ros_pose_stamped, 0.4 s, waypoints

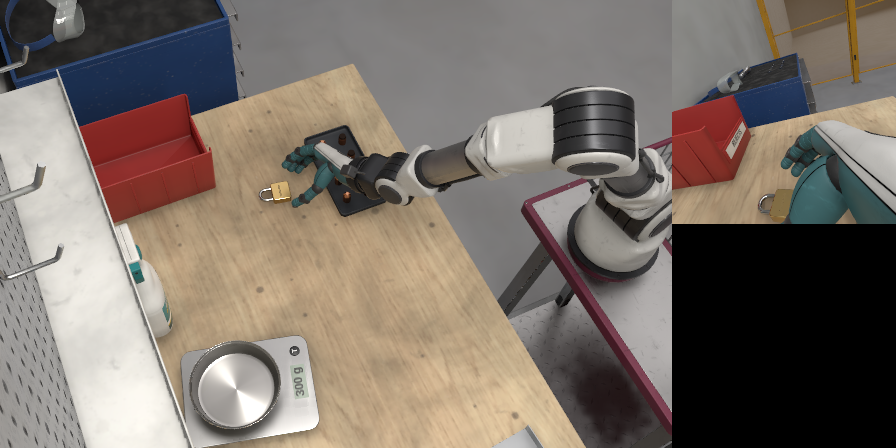R 807 -416 71, 74 -15 -65, -22 -98 -3, 71, tips 15 4 125, 21 90 125, 4 89 125, -12 90 122. Camera 1106 342 1300, -23 -45 -86, -91 41 3
pose: {position: {x: 0.8073, y: -0.4164, z: 0.0710}, orientation: {x: 0.903, y: -0.107, z: 0.415, w: 0.031}}
gripper: {position: 0.0706}
thumb: {thumb_x: 0.0151, thumb_y: 0.0039, thumb_z: 0.1246}
index: {index_x: 0.0210, index_y: 0.0897, index_z: 0.1251}
middle: {middle_x: 0.0040, middle_y: 0.0894, middle_z: 0.1253}
ring: {ring_x: -0.0122, ring_y: 0.0899, ring_z: 0.1218}

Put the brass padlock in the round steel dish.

pose: {position: {x: 0.7981, y: -0.4268, z: 0.0550}, orientation: {x: 0.900, y: -0.107, z: 0.419, w: 0.051}}
gripper: {position: 0.0701}
thumb: {thumb_x: 0.0152, thumb_y: 0.0040, thumb_z: 0.1247}
index: {index_x: 0.0205, index_y: 0.0890, index_z: 0.1259}
middle: {middle_x: 0.0040, middle_y: 0.0898, middle_z: 0.1256}
ring: {ring_x: -0.0125, ring_y: 0.0893, ring_z: 0.1216}
